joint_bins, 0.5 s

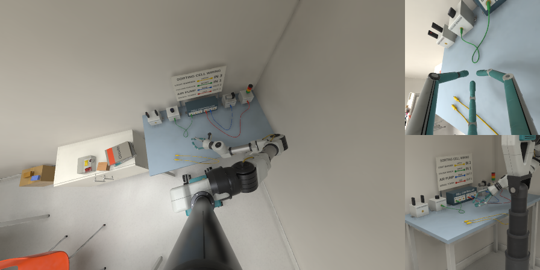R joints 37 61 -101 121 -35 -30 -95, 412 -47 77, 57 58 -59, -41 -43 -81, 23, tips 0 -18 200, 15 9 200, -16 9 199. Torso joints 480. Base. Camera 29 -25 1179, 35 -9 -93, -27 -96 0

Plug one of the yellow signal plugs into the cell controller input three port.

158 104 85 142 162 122 80 33 128 128 128 128 128 128 128 128 128 128 128 128 128
